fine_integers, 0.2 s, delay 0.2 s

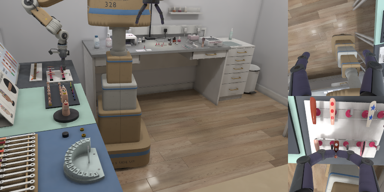R 146 -384 820, 0 -3 -100, -98 -17 0, 1, tips 0 -9 130, 0 9 130. L 386 135 1186, 0 0 -100, 0 -100 0, 126, tips 0 75 146, 0 -74 147. Base. Camera 1801 -176 1412, -88 19 -43, 18 98 5
14550,-38434,81968,23881,-20050,405,133,0,-931,12996,0,862,13024,38609,13524,118619,-31366,20,2,12610,0,7456,14602,0,-7402,14656,0,0,0

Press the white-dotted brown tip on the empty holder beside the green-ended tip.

14614,-38315,81811,23950,-19918,400,45,0,-716,12876,0,581,12821,38586,13500,118624,-31365,17,7,12610,0,7456,14602,0,-7402,14656,1,3,1
